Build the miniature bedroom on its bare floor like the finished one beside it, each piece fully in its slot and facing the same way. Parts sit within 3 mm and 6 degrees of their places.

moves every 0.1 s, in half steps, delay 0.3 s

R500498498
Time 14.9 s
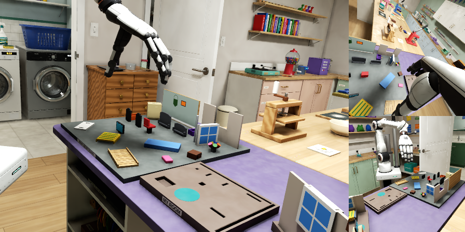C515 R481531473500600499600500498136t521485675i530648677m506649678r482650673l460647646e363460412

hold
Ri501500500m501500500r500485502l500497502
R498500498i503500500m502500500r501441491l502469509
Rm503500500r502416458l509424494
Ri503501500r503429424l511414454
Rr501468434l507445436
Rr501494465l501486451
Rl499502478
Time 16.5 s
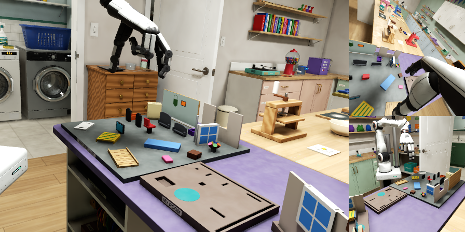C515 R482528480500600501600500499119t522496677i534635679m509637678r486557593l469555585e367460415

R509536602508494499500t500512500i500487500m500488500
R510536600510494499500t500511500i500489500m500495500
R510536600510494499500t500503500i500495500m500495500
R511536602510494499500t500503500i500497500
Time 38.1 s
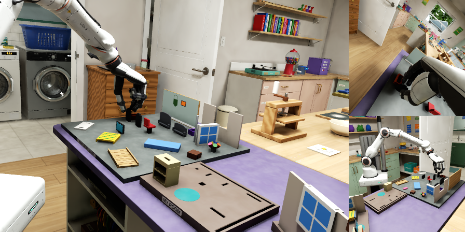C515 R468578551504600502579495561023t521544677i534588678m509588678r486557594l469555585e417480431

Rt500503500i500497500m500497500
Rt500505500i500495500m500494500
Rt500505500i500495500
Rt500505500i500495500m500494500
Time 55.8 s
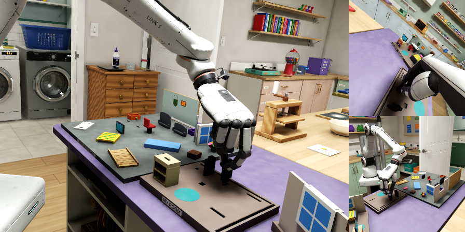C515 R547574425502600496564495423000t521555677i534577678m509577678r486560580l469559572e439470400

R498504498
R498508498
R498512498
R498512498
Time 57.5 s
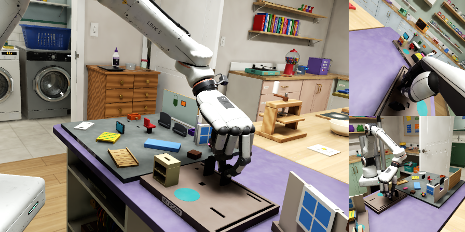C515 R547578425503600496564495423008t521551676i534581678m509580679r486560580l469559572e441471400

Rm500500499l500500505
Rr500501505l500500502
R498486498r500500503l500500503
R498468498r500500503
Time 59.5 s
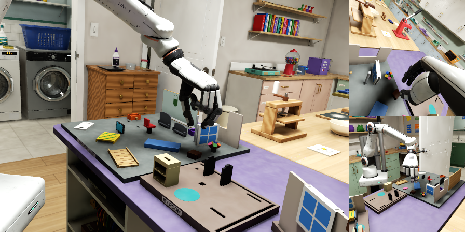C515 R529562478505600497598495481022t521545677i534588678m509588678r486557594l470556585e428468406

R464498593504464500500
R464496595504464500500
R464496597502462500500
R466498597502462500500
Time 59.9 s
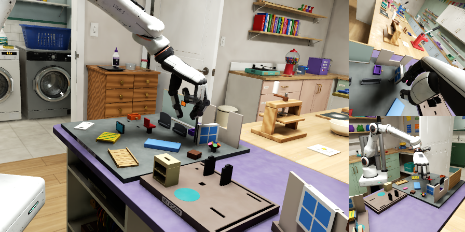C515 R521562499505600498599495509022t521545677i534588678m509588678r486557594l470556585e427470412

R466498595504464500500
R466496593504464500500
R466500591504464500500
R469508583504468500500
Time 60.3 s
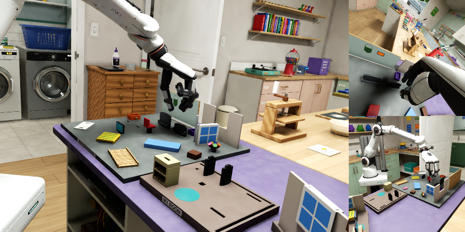C515 R514562520505600499593495536022t521545677i534588678m509588678r486557594l470556585e429474419

R477516562504476500500
R491522529504488500500
R497522508
R500516500
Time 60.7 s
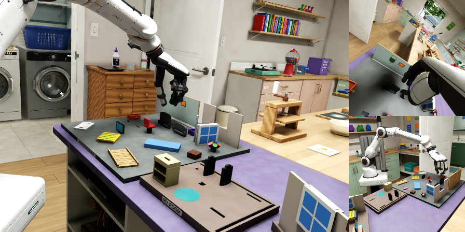C515 R507563539505600501581495558022t521545677i534588678m509588678r486557594l470556585e430480427

R500508500502498500500
hold
hold
hold
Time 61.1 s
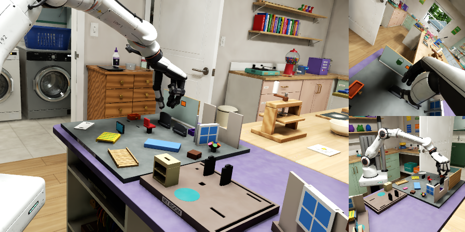C515 R506567542505600502579495561022t521545677i534588678m509588678r486557594l470556585e431481428

R498516496500502500500
R498534496
R498544496
R498538498
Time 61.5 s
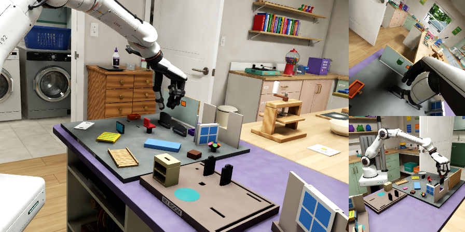C515 R506569542505600502579495561022t521545677i534588678m509588678r486557594l470556585e431481428

R498522498
R498504498502500500500
hold
Rt500503500i500496500m500498500
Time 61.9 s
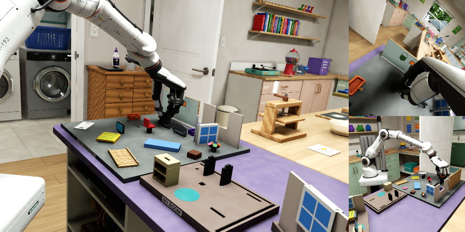C515 R506577542505600502579495561022t521545677i534588678m509588678r486557594l470556585e432483430

Rt500506500i500494500m500495500
Ri500494500
Rt500505500i500494500m500495500
Rt500504500i500494500m500495500
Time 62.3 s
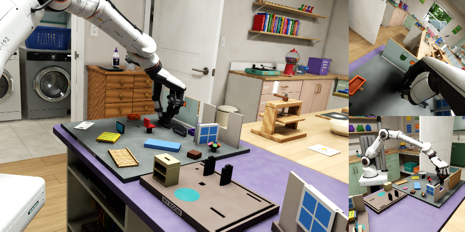C515 R506577542505600503579495561014t521549677i534584678m509585678r486557594l470556585e432483429

Rt500504500i500493499m500495500
Rt500505500i499493499m500495500
Rt500500499i499498500m500495500
Rt500500499m500495500
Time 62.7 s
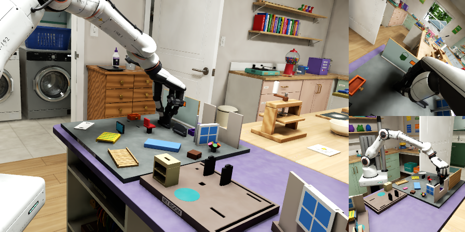C515 R506577542505600503579495561005t521553677i534578679m509580678r486557594l470556585e432483429

Rt501507498i499496499m499499499r500500499
Rt501516496i499493498m499498498r500500496l500500497
Rt502522493i498491496m499495496l501500496
R500496498t502521493i497489496m499492496r500500496
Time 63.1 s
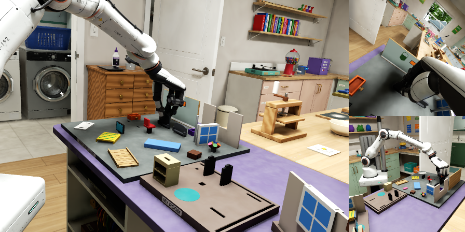C515 R506577542505600503579495561003t521552677i534576679m509576678r486557594l470556585e432483429

R500480498m499491496r500500496l501501496
R500460498t502519494i498488496r500500496
R503432490m500491496r500500496l500501497
R508416477r499501496l500501497
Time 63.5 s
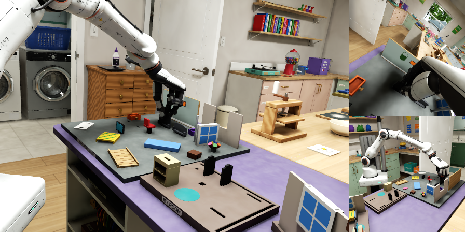C515 R506576542505600503579495561001t521555676i533577679m508577678r486557589l470556580e432483429

R520422448
R532442423i497490496r500501496l500501497
R540468404
R543488398r500501497l500501497
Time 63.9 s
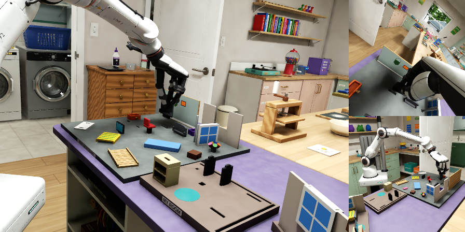C515 R509559534505600503579494561000t521555677i535576679m509578678r486558584l470558576e430477423

R543500396
R545500396r499502498
R543500396
R543500396
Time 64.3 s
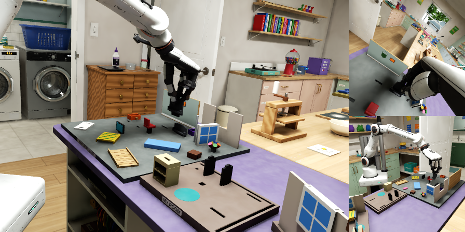C515 R517557515505600503579494561000t521555677i534576679m509578678r486558581l469559573e429470410

R543500398r500502499
R543500396
R543500396
R543500394
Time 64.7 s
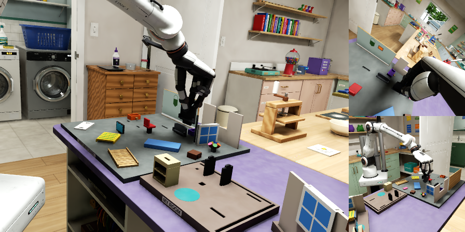C515 R527557493505600503579494561000t521555677i534576679m509578678r486560580l469559572e428466399

R543500398
R543502396
R543500398
R543500398
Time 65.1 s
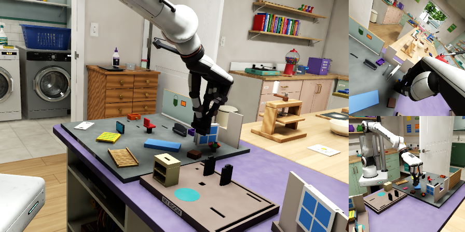C515 R537558470504600503579494561000t521555677i534576679m509578678r486561579l469559572e427464392

R545500394
R543502394
R543502394
R543502396498500500500
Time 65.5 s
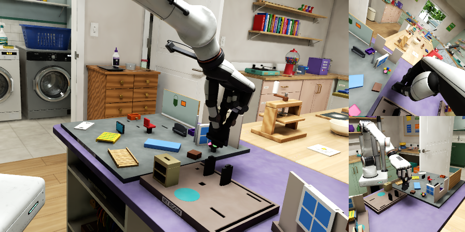C515 R546558448504600503579495561000t521555677i534576679m509578678r486561579l469559572e429464387

R543502396
R541506400
R533524419
R525544436498500500500
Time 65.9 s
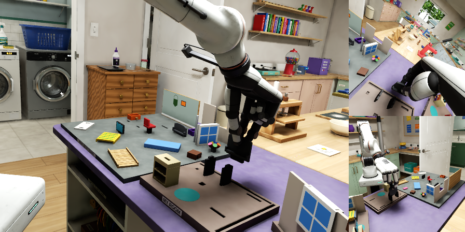C515 R556559425504600503579495561000t521555677i534576679m509578678r486561579l469559572e433465382

R512546465
R504536484
R498522496
R498512500
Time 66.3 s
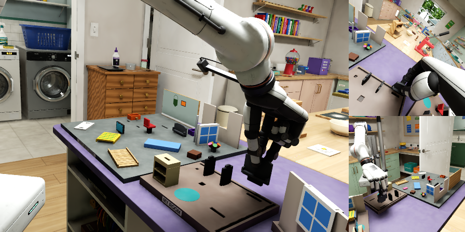C515 R562567412504600503579495562000t521555677i534576679m509578678r486561579l469559572e440468379

hold
hold
hold
hold
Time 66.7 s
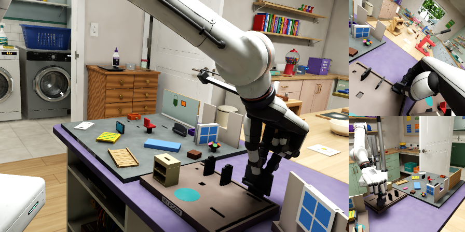C515 R562570411504600502579495561000t521555677i534576679m509578678r486561579l469559572e441468379

Rm499490495
R496498500
hold
R498498500
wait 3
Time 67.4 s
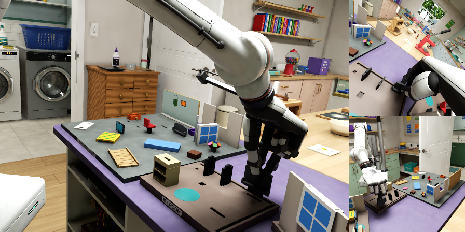C515 R562570411504600502579495561000t521555677i534576679m509578678r486561579l469559572e441468379

R498500500500502500500
R498502500500506500500
R496502498500506500500
R496502498500506500500
R498502498500506500500
R498502500500506500500
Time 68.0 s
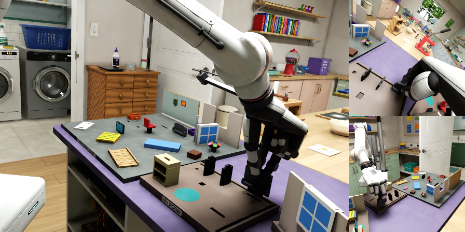C515 R562571411504600502580496559000t521555677i534576679m509578678r486561579l469559572e441468379

hold
R498500498
R498502498
hold
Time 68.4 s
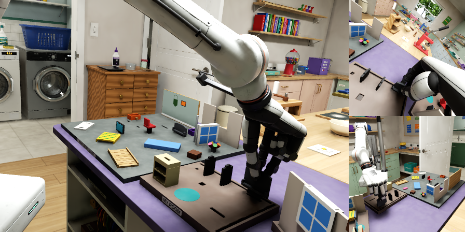C515 R562572411504600502583496556000t521555677i534576679m509578678r486561579l469559572e440468380

R498504500
R498506498
R498512498t503518494i497489496
R498514498
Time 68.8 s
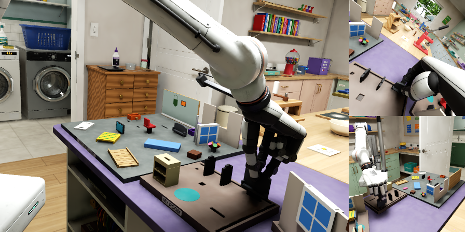C515 R562572411504600502583496556000t521555677i534576679m509578678r486561579l469559572e441468380

R496510500
hold
hold
hold
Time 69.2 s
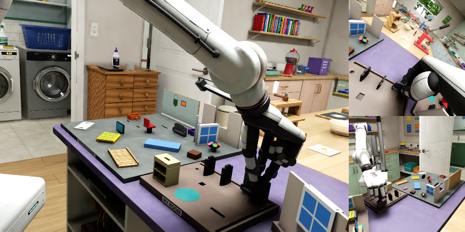C515 R562575411504600502583496556000t521555677i534576679m509578678r486561579l469559572e442468380

Rt501509497i498494498m500495497
Rt499500500i500499500m500499500
Rt500499500i500501500m500501500
Rt500499500i500502500m500502500
Rt501499500i500503500m500503500
Rt501498500i500503500m500503500
Rt501492500i500511500m500507500r500498505l501498504
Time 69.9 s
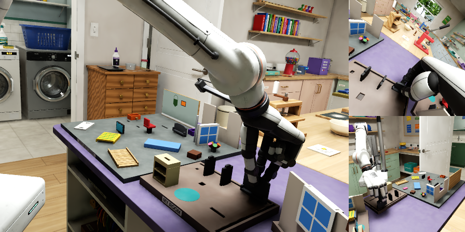C515 R562575411504600502583496556004t520553677i534577679m509579678r486561579l469559572e442468380

Rt500494500i500508500m500505500l500498504
Rt500497499i500505499r500497510l501497505
Rl501499506
Rr500500505l501500505
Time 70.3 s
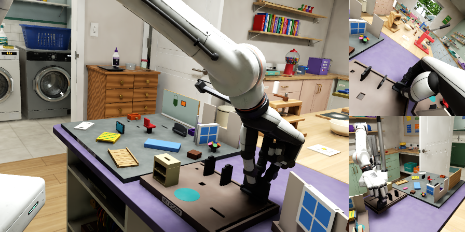C515 R561576411504600502583496556015t521548677i534584679m509584678r486560582l469558574e442468380

Rr500500503l500500504
R500488498r500500503
R500468498l500500502
R495448506t500498501i500502500m500502500r500499502l501500502
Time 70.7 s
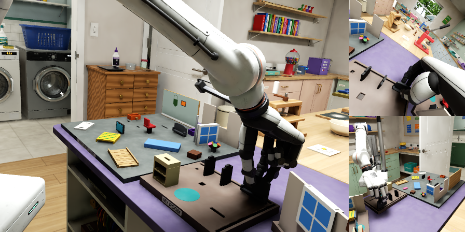C515 R561576411504600502583496556018t521547676i534586678m509586678r486558590l470556581e442468380

R490434517
R481442542t500498500
R472464572500498500500
R464484595
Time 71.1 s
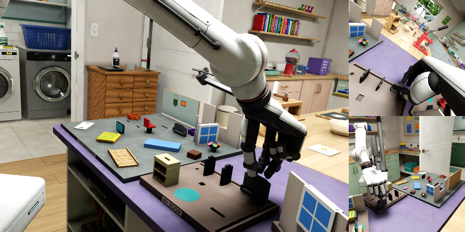C515 R561566413504600502583496556021t521545677i534588678m509587678r486557594l470556584e438466380

R461490601500498500500
R462490597
R460492598
R460492596502498500500
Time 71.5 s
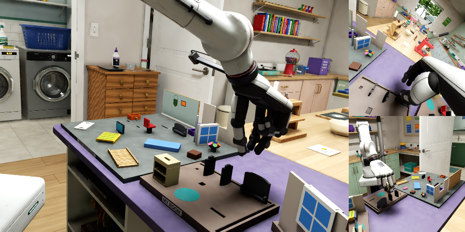C515 R554561431504600502582496556022t521545676i534588678m509588678r486557594l470556584e433465384

R462490597
R462490597502498500500
R460492596500496500500
R460492596
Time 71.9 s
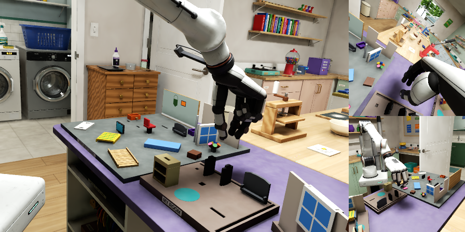C515 R547560450504600502582496557022t521545676i534588678m509588678r486557594l470556584e430464389

R462490597
R462490597
R462490599502498498500
R462492599502496498500
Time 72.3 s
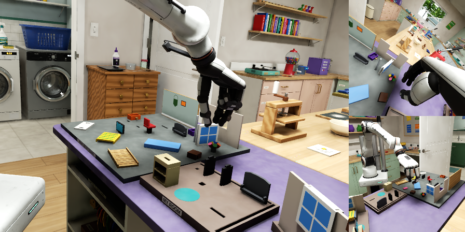C515 R539558472504600501581496558022t521545676i534588678m509588678r486557594l470556584e430466395

R462490597
R460492596502498500500
R460494594
R465506587502498500500
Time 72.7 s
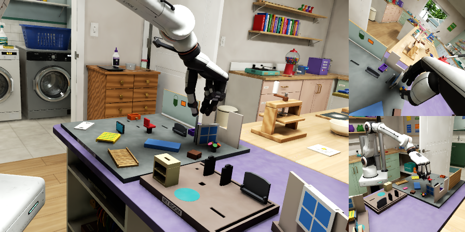C515 R531557494505600501580496559022t521545676i534588678m509588678r486557594l470556584e431468403

R470524577
R476542558
R482556538
R492554517
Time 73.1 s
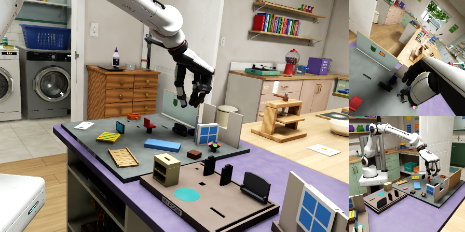C515 R524557514504600501580496560022t521545676i534588678m509588678r486557594l470556584e433473413

R495542506
R498526500
R498514498
R500506498
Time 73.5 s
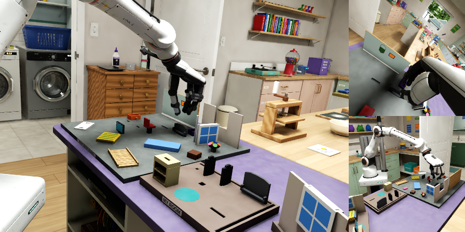C515 R521569522504600501580496560022t521545676i534588678m509588678r486557594l470556584e435476418

R498500498
hold
hold
hold
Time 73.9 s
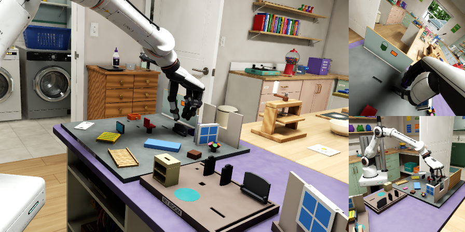C515 R521572522504600502580495560022t521545676i534588678m509588678r486557594l470556584e435477419

hold
hold
R500496496
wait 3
R498516498500498500500
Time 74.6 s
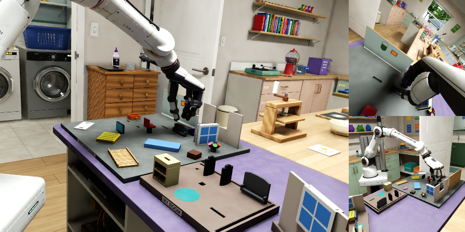C515 R521572522504600502580495560022t521545676i534588678m509588678r486557594l470556584e435477419

R498534498
R498544498
R498536498502500498500
R496522498
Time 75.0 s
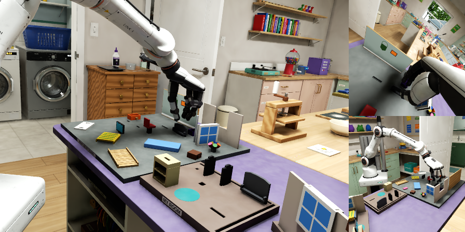C515 R521574522504600502579496561022t521545676i534588678m509588678r486557594l470556584e436478419

hold
hold
Rt500502500i500498500m500497500
Rt500504500i500495500m500495500
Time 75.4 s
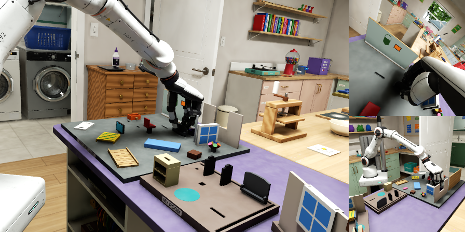C515 R521581522505600503579495561022t521545676i534588678m509588678r486557594l470556584e436478420

R500498498t500504500m500495500
Rt500504500i500495500m500494500
Rt500504500i500495500m500494500
Ri500495500m500494500
